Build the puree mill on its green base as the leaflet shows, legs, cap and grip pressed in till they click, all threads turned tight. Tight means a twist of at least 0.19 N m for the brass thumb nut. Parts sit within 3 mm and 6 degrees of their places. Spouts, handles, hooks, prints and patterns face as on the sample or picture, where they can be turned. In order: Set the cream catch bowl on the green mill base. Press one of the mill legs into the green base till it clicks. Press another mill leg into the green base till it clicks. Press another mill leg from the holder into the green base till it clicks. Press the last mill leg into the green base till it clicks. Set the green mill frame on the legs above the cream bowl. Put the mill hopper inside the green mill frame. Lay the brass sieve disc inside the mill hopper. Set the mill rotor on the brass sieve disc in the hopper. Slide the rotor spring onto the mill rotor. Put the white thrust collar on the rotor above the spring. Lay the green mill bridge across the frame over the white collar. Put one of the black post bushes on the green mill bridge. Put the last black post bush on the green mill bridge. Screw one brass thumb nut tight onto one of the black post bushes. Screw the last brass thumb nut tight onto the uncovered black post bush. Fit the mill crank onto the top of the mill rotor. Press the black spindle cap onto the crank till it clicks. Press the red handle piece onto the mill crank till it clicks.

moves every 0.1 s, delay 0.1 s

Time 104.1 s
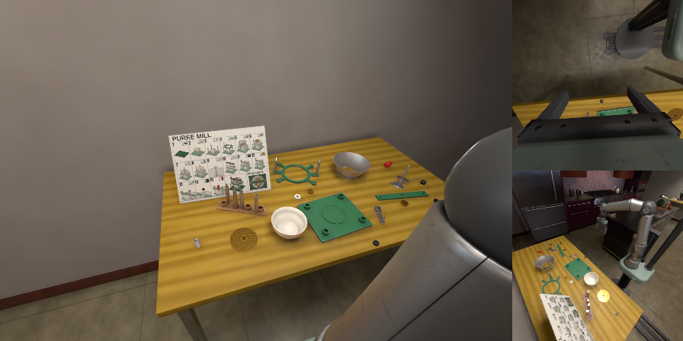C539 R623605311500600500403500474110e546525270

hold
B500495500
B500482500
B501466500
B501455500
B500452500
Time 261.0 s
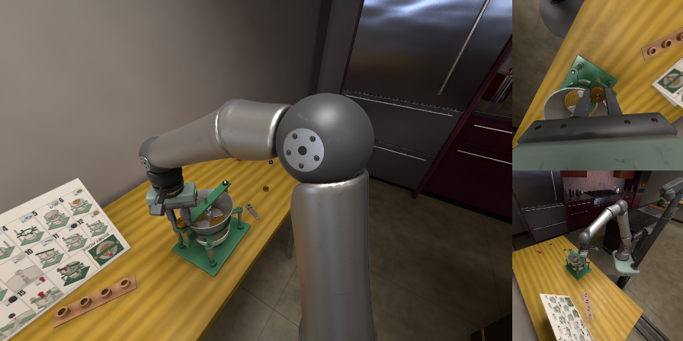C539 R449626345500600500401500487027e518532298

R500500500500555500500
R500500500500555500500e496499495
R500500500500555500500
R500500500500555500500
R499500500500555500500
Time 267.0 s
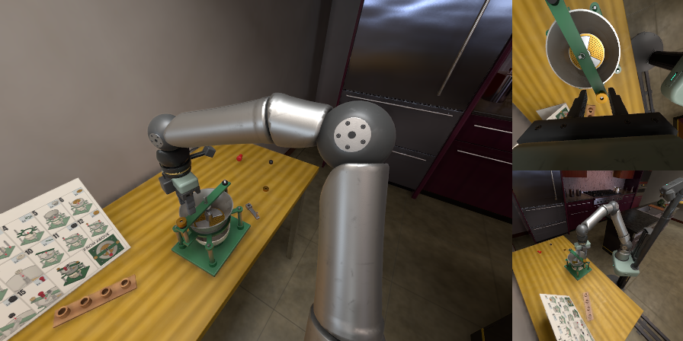C539 R454616351499600500565500424039e536540315

R537504551500492500500e521518520
R537504552500492500500e519520521
R537504552501492500500e516520519
R537504552501492500500
R537504552500492499500
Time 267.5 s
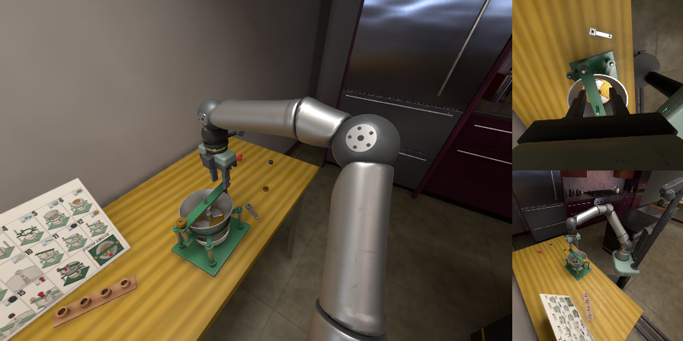C539 R475618381499600499577500436042e546550325

R537504552501492499500
R536504551501492500500
R536505551501492500500
R535510551501492500500
R533518549501492500500e495535524
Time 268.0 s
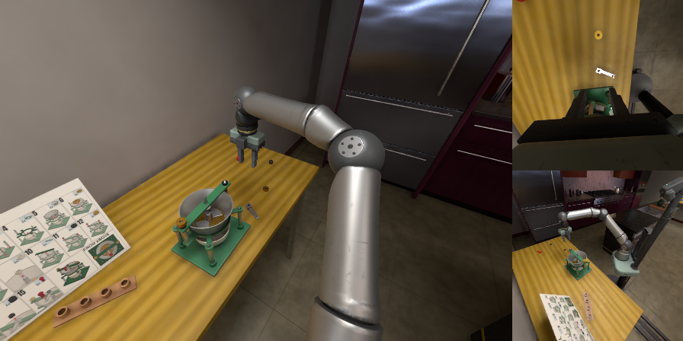C539 R496621410499600499586500449042e549563336

R530532543500493500500e495537523
R523545534500495500500e496536520
R514554522501497499500e502532514
R507560512501498499500
R503560505501499500500
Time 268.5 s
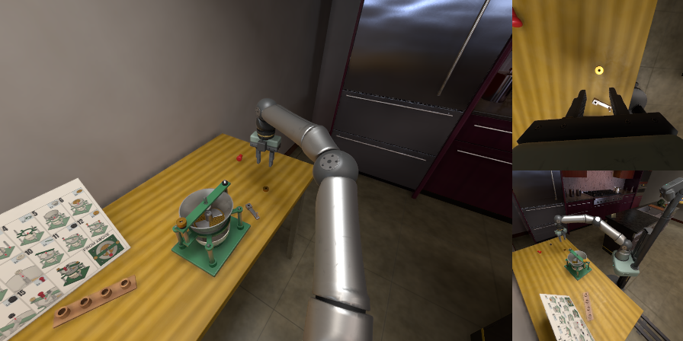C539 R511637429499600499591500458042e547583348

R500555501
R499540500
R499526500
R499513500
hold
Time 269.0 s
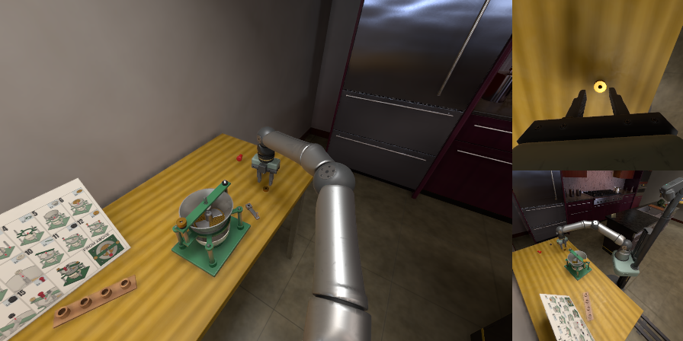C539 R512666431499600500591500459042e550593351

hold
hold
hold
R503509498
R506518497500501499500e507508500
R504519499e505510501
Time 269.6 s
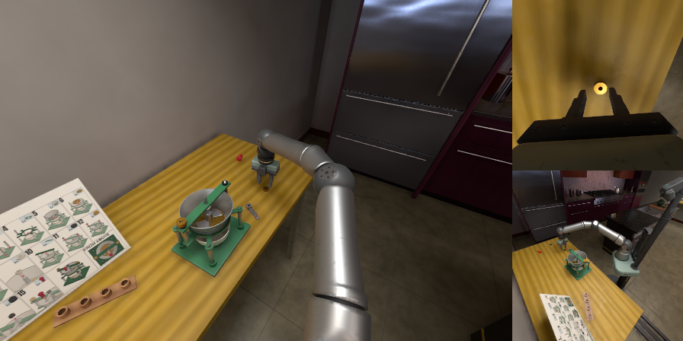C539 R512669431499600500591500459042e551594351

R501515500
R500509500
hold
R500500500
R500500500500500500460
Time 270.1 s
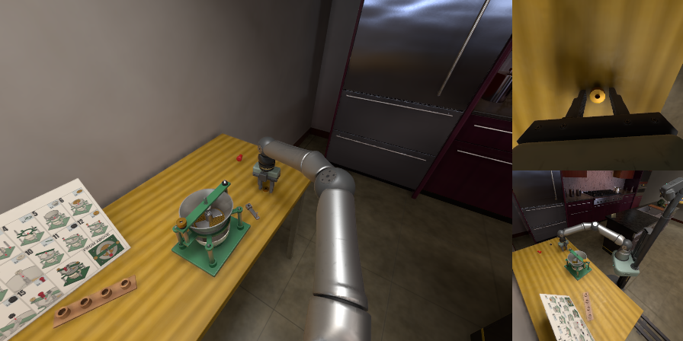C539 R513676431500600500591500459042e552597351

R500500500500500500460
R500500500500500500467
hold
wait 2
R500487500
R499475498
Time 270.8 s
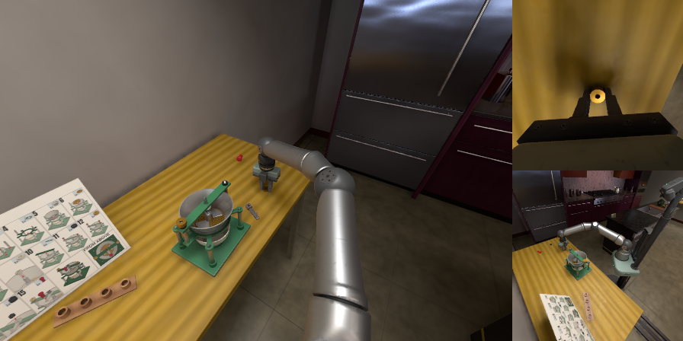C539 R513676431500600500591500459027e552597351

R493468492500498500500
R486468484500496500500
R479464476500494500500e505473489
R473461470500493500500
R471459468499493500500
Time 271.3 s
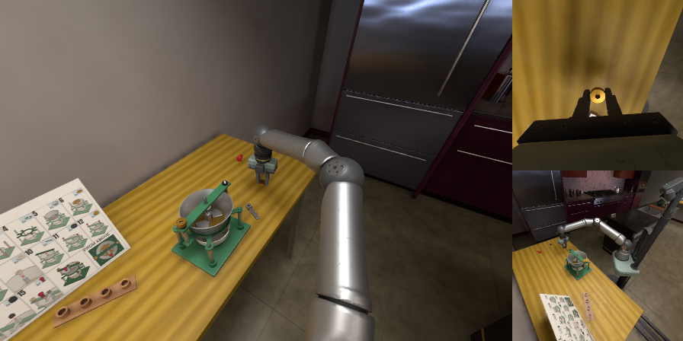C539 R507659424500600500593500464027e553585347

R471459467499493500500
R471459467499492500500
R471459468500492500500e495475487
R470459468500492500500e494477487
R471460467499493500500e491478487
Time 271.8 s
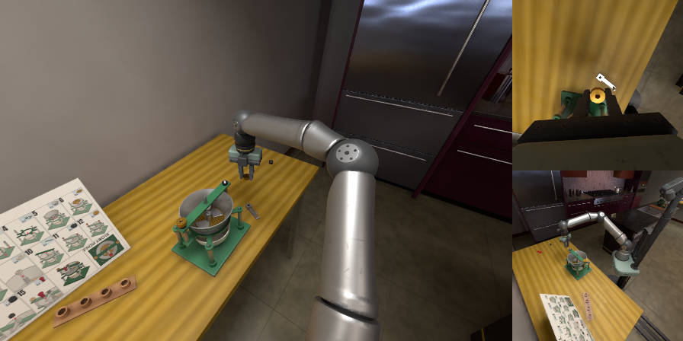C539 R491636406500600500597500478027e551569339

R472462469499493500500
R474465472500493500500
R480472478500495500500
R488482486499497500500
R495492494
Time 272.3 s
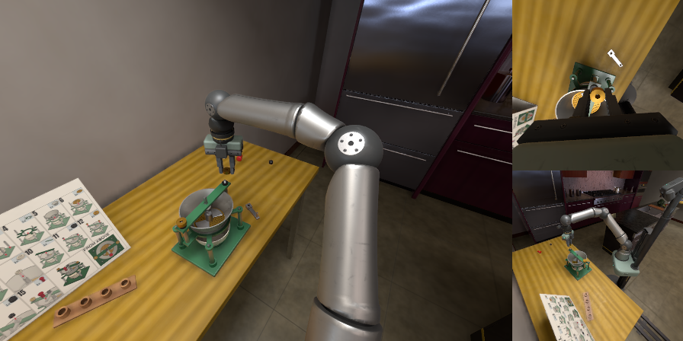C539 R476616390501600501600499490027e546557333

R498498498
hold
hold
R500507501
R499515502
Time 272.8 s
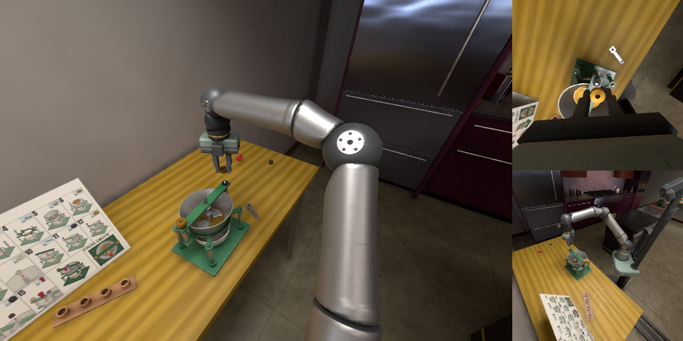C539 R475614389501600500600499492027e545557332

R499519502
R500518501
R500513500
R500509500
R500507500e504505503
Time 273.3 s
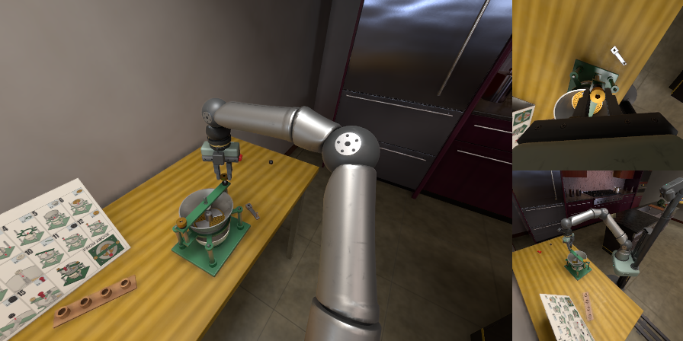C539 R475623389501600499600499491027e545559334

R500506500500502501500
R500503500500515501500
R500501500500530500500
R500501500500542500500
R500501500500550500500
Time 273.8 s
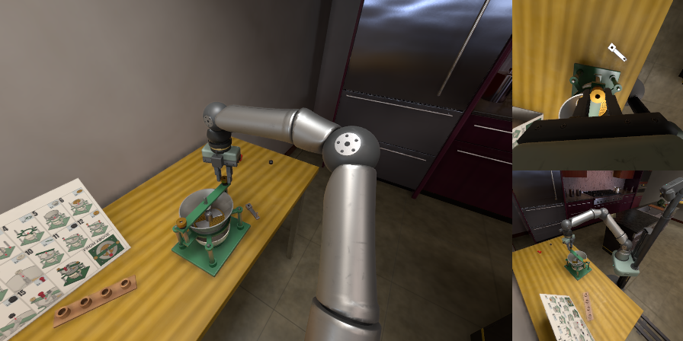C539 R475625389500600499595500469027e545558333

R500501500500553500500e491488491
R500501500500553500500
R500501501500553500500
R500501501500554500500
R500501501500554500500e489491491
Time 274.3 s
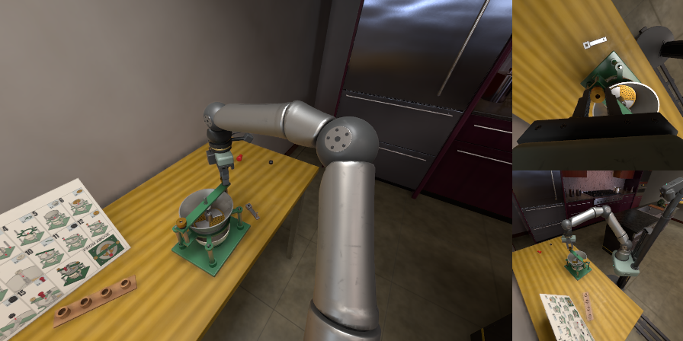C539 R475625389500600500525500403027e539551328

R500501501500554500500
R500501501500554500500
R500501501500554500500
R500501501500553500500e489493493
R501501501500554500500
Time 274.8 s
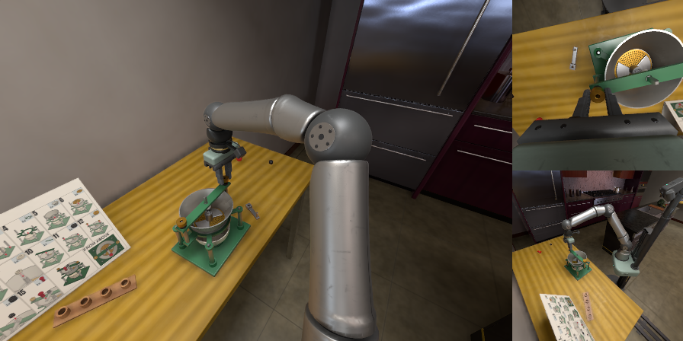C539 R475625389499600500437500422027e532545322

R501501500500554500500
R500501500500554500500
R500501500500553500500
R501501500500553500500e491497495
R501501500500554500500
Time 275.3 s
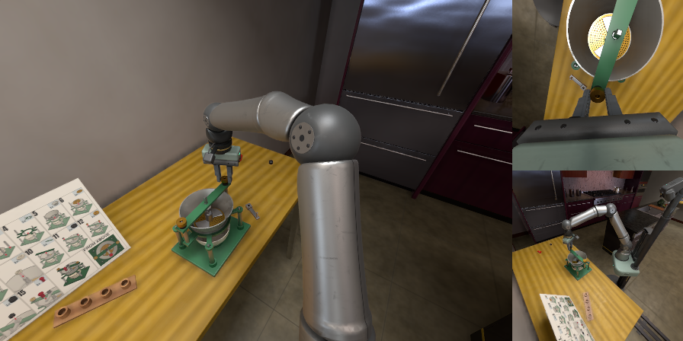C539 R475625389500600501403500524027e525542318

R501501500500554500500
R500501500500553500500
R500501500500553500500
R500501500500554500500
R500501500500554500500e493499496
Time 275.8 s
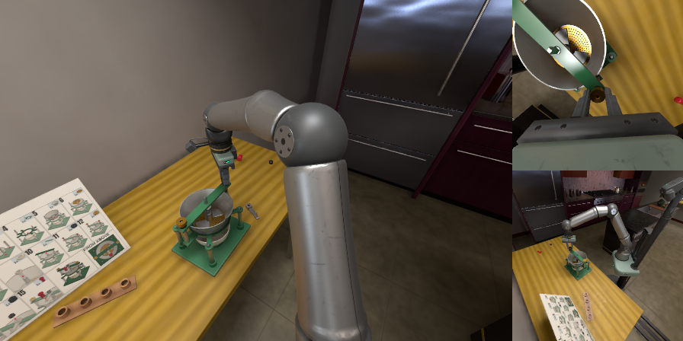C539 R475625389500600500471500596027e519540314

R500501500500554500500
R500501500500552500500
R500501499500545500500
R500501499500536500500
R500501499500521500500
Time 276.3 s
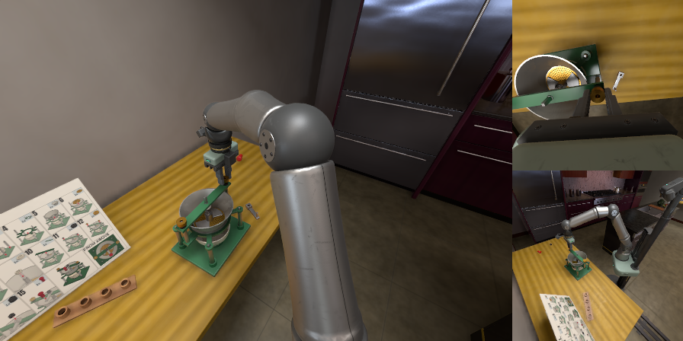C539 R475625389500600500563500577027e514540312

hold
hold
R500501499500485500511
R500500499500468500500
R500500499500456501500
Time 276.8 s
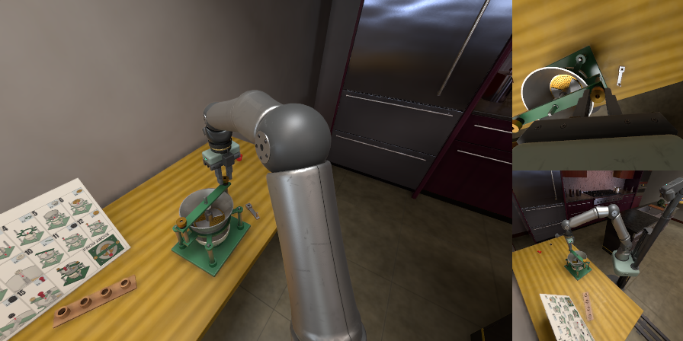C539 R475625389500600500571500570033e513539312

R500500500500449501500e513501506
R500500501500446500500
R500500501500446500500
R499500500500445500500
R500500500500445500500
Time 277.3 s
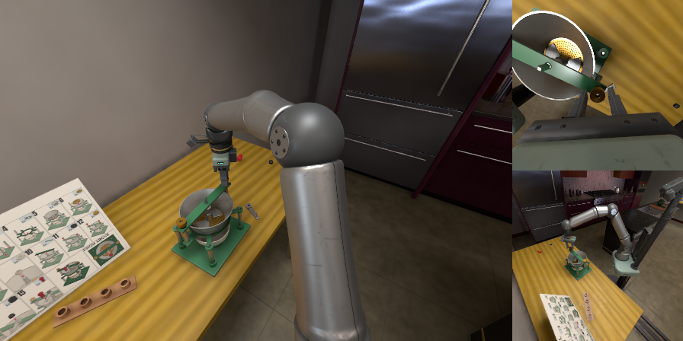C539 R475625389500600500484500599038e519540314

R500500500500446500500e513503507
R500500500500446500500
R500500500500446500500
R500500500500446500500
R500500500500446500500
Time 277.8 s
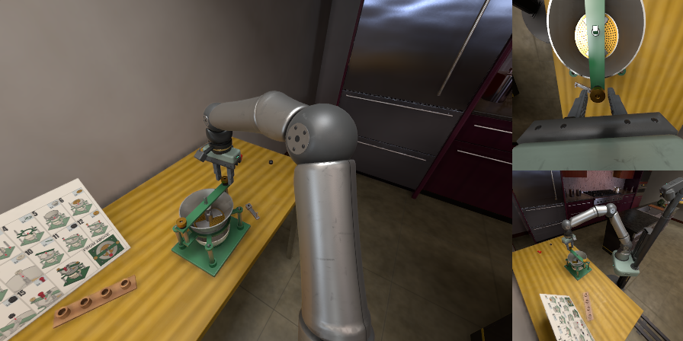C539 R475625389500600500406500535038e525542318

R500500500500446500500e514507508
R500500500500446500500
R500500500500445500500
R499500500500446500500
R500501500500446500500e513509510
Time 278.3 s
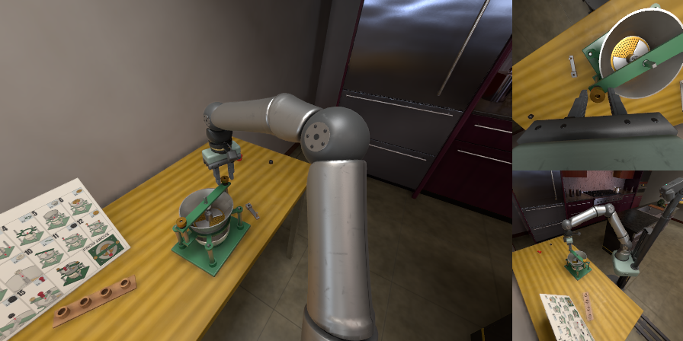C539 R475625389500600500416500445038e532545321

R501500500500446500500
R500500500500446500500
R499500499500446500500e513511511
R500501500500445500500
R501500500500445500500
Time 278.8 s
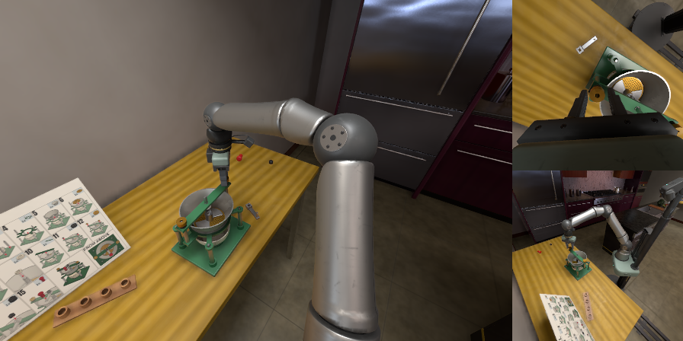C539 R475625389500600500516500401038e539550327

R500500500500446500500e512513511
R500500500500446500500
R500501500500446500500
R500500500501446500500e510516511
R500500500500446500500
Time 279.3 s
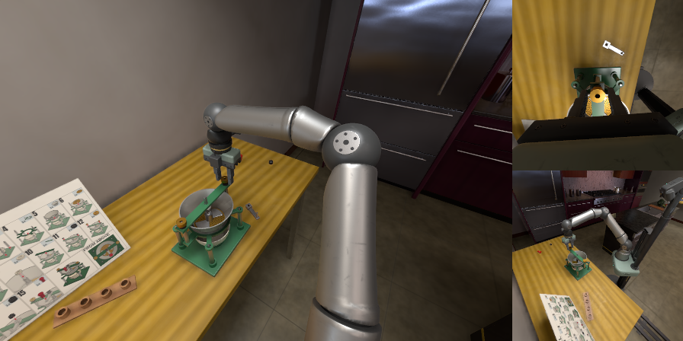C539 R475625389500600500593500464038e545557333

R500500500500446500500
R500500500500447500500
R500500500500454500500e507515509
R500501500500466500478
R500501500500495500500
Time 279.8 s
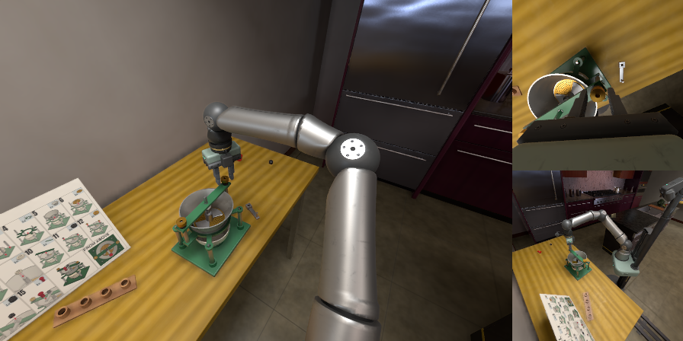C539 R475625389500600500581500559038e550566338

R499500500500524500500
R499500500500542500500
R499500500500550500500e494487492
R500500500500554500500
R500500500500554500500
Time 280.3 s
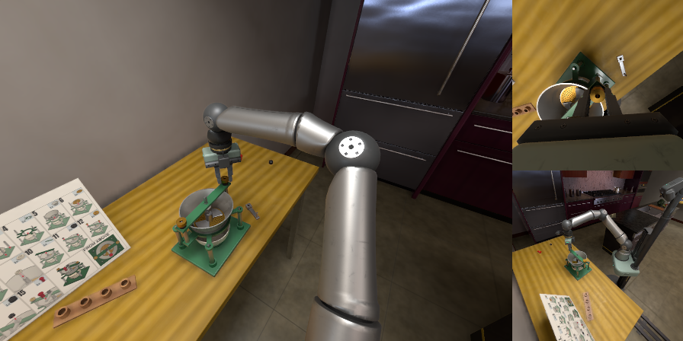C539 R475625389500600500598500519027e548562336

R500500500500554500500e491486490
R500500500500555500500
R500500500500554500500
R500500500500554500500
R500500500500554500500e490488490
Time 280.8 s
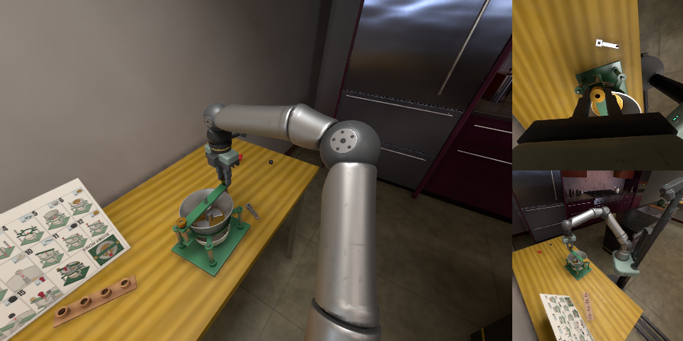C539 R475625389500600500566500425027e542554330

R500500500500555500500
R500500500500554500500
R500500499500554500500e489490490
R501500499500554500500
R500500499500554500500
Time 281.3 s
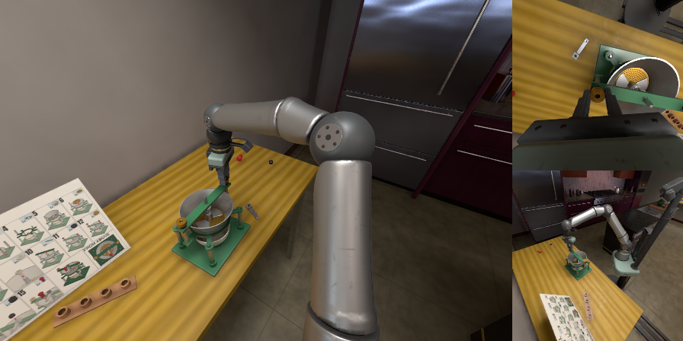C539 R475625389500600500468500405027e535548325

R500500500500554500500
R500500500500554500500e489494492
R500500500500554500500
R500500500500555500500
R500500500500555500500
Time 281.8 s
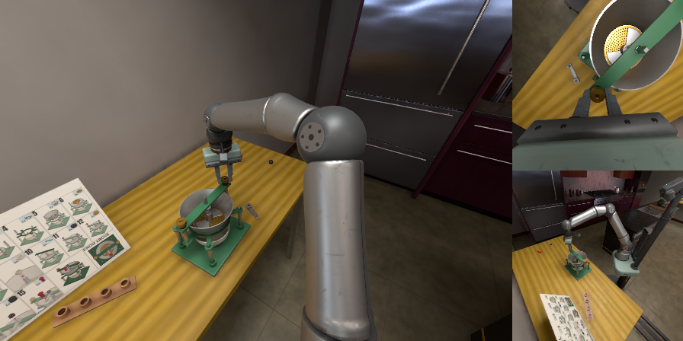C539 R475625389500600500402500480027e528543320

R499500500500554500500e490496494
R499500500500554500500
R500500500500554500500
R500500500500554500500
R500500500500554500500
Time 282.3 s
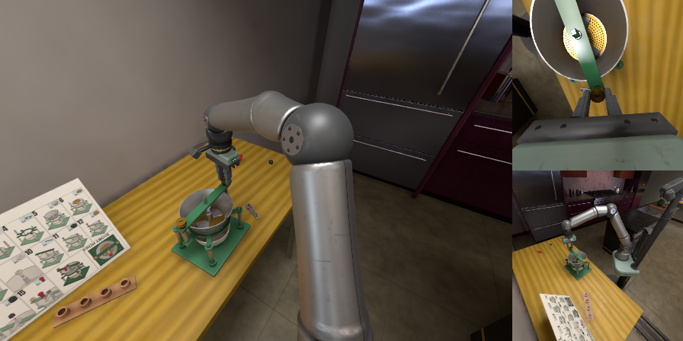C539 R475625389500600500434500575027e522541316

R500500500500554500500e492498496
R499500500500554500500
R499500500500554500500
R499500500500553500500
R500500500500546500500
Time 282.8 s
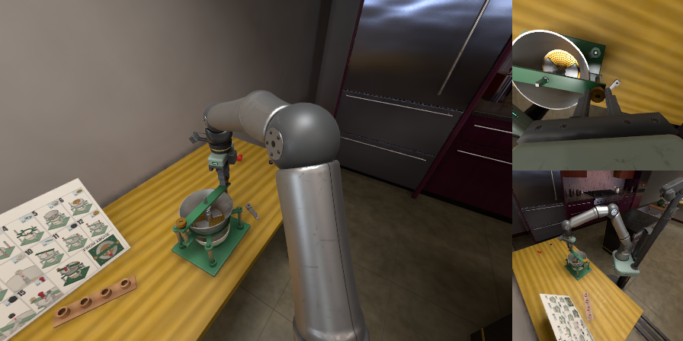C539 R475625389500600500532500595027e516540313

R500500500500537500500
R500500500500521500500
hold
hold
R500500500500485500511
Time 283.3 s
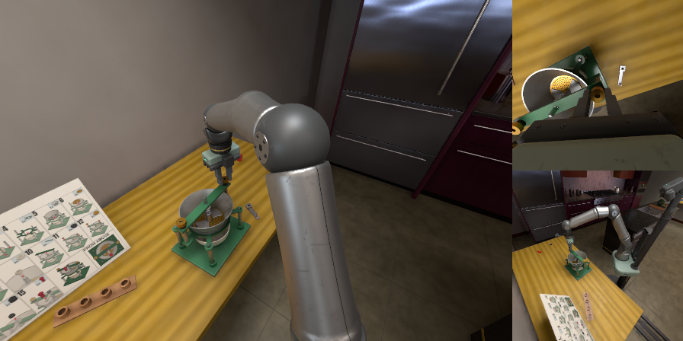C539 R475625389500600500577500564027e513539311

R500500500500469500500e509501504
R500500500500457500500
R501500501500449500500
R500500500500446500500
R500500500500446500500
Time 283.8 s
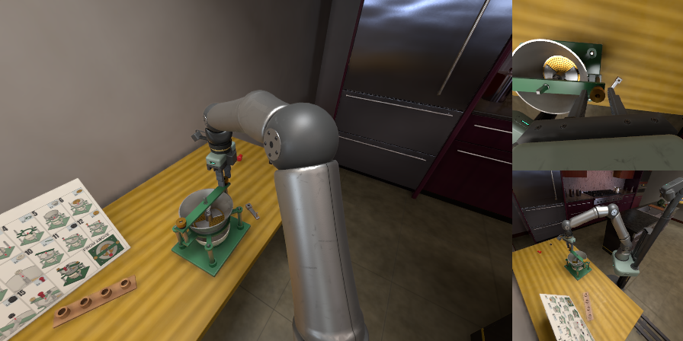C539 R475625389500600500535500594038e516540313

R500500500500446500500e512503507
R500500500500446500500
R500500500500446500500
R500500500500445500500
R500500500500445500500
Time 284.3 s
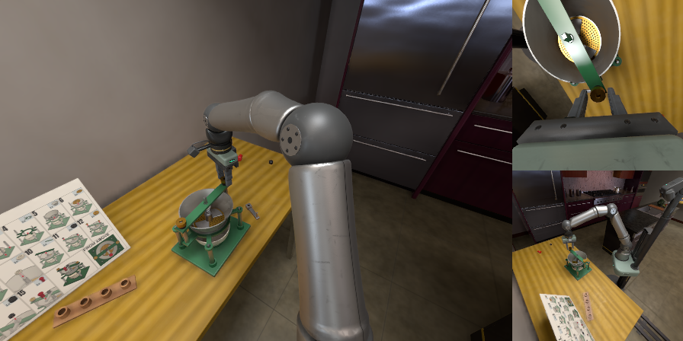C539 R475625389500600501429500571038e522541316

R500500500499446500500e513505509
R500500500499446500500
R500500501500446500500
R500500499500446500500e513507508
R500501499500446500500
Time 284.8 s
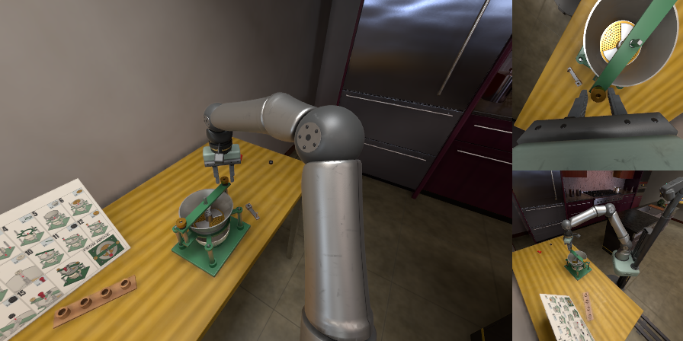C539 R475625389500600500403500474038e529544320

R500500500500446500500
R499500500500446500500
R500500500500446500500e514510510
R501500500500446500500
R500500500500446500500
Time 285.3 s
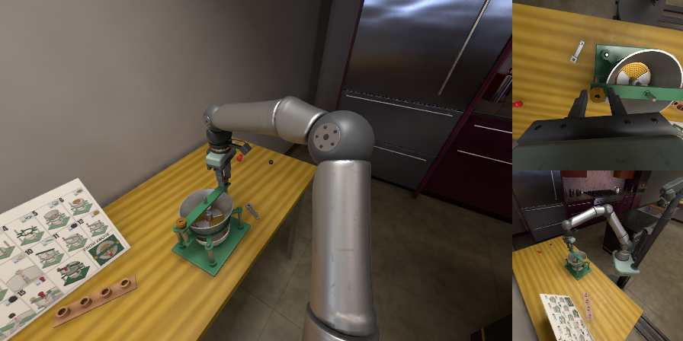C539 R475625389500600500474500403038e536548325

R499500500500446500500
R500501500500445500500e514513511
R500501500500445500500
R500500500500446500500
R500500500500446500500e511515510
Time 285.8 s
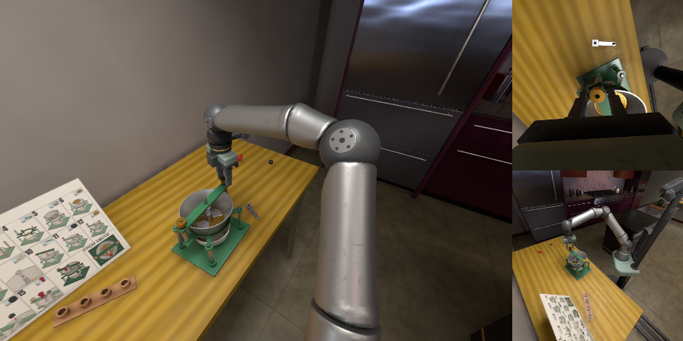C539 R475625389500600500563500423038e543555331

R501500500500446500500
R500500501500446500500
R499500500500446500500e509517511
R500500500500447500500
R501501500500454500500
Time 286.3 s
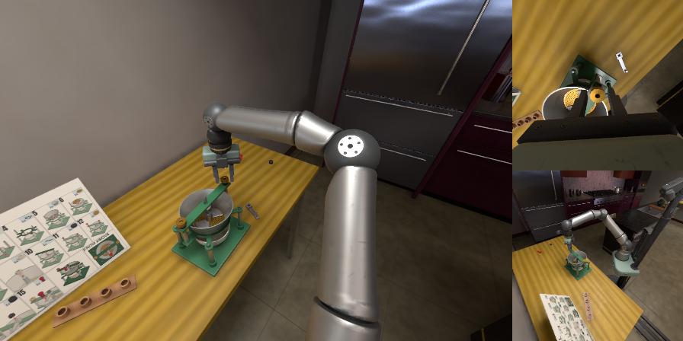C539 R475625389500600500599500516038e548563336

R500500500500466500478
R500500500500494500500
R500500500500523500500e498495497
R500500500500542500500
R500500500500551500500
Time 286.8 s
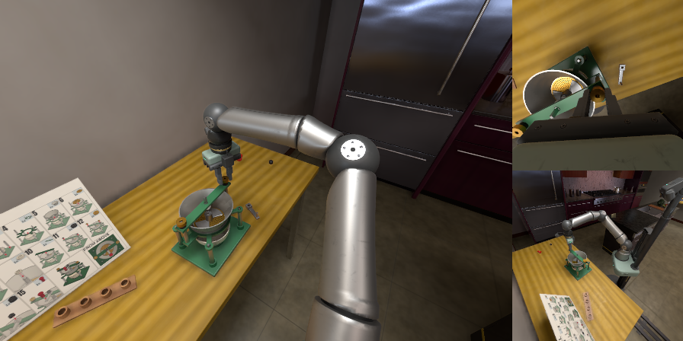C539 R475625389500600500584500555026e549566338

R500500500500554500500e493485491
R500500500500554500500
R500500500500555500500
R500500500500555500500
R500500500500554500500e491488490
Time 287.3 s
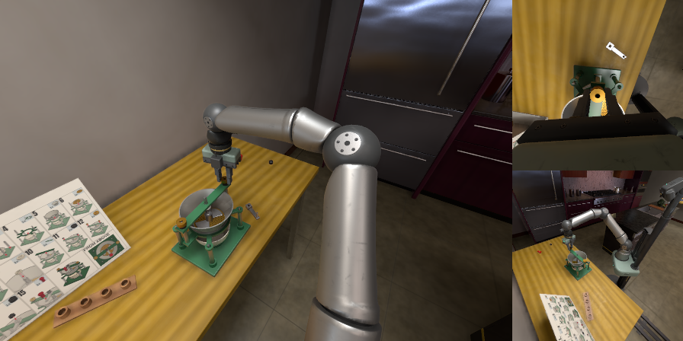C539 R475625389500600500595500467026e545557332

R500500500500554500500
R500500500500554500500
R501500500500554500500
R501500500500554500500e489489490
R500500500500555500500
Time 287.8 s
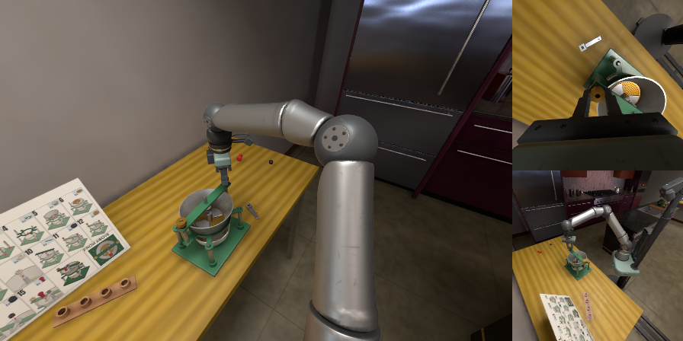C539 R475625389500600500509500400026e538550327

R500500500500555500500
R500500500500554500500e489492492
R500500500500554500500
R500500499500554500500
R500500499500554500500
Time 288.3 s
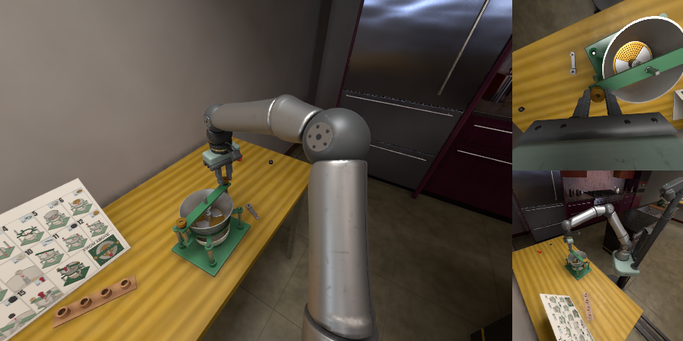C539 R475625389500600500418500443026e531545322

R500500499500554500500e489495493
R499500499500554500500
R499500500500554500500
R499500500500554500500
R499500500500554500500
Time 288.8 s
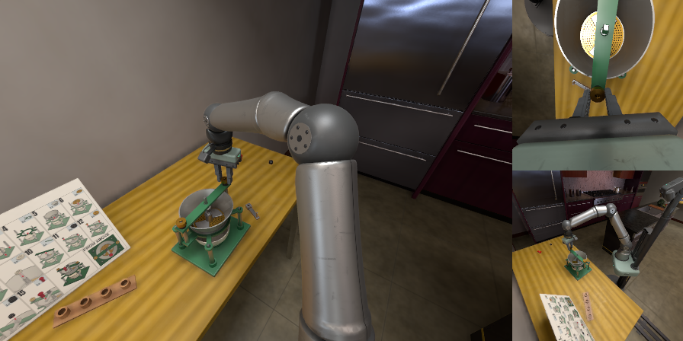C539 R475625389500600500405500533026e524542317

R500500500500554500500e492498495
R500500500500554500500
R500500500500554500500
R500500500500554500500
R500500500500554500500
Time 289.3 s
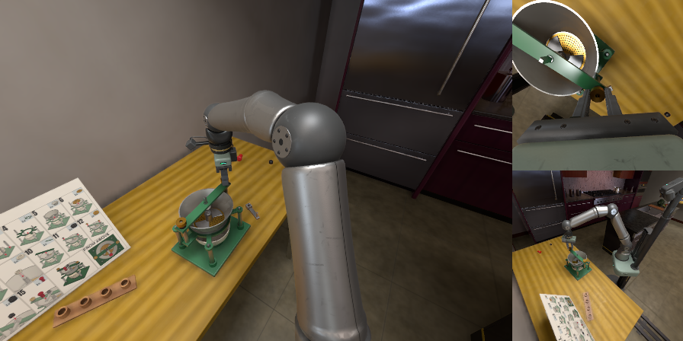C539 R475625389500600500491500600026e518540314

R500500500500554500500
R500500500500547500500e494499498
R500500500500536500500
R500500501500520500500
R500500501500507500500
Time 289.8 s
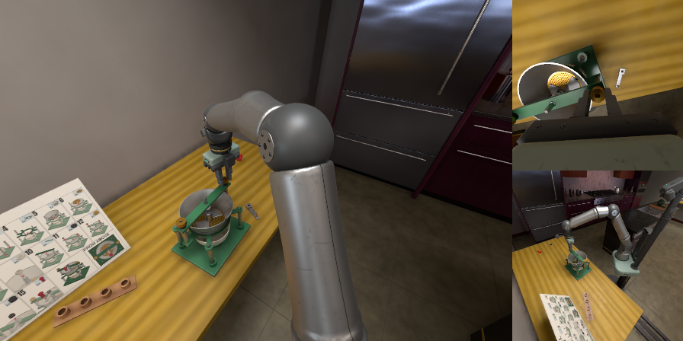C539 R475626389500600500573500568026e514539312

hold
hold
R500500500500485500511
R500500500500468500500
R500500500500457500500
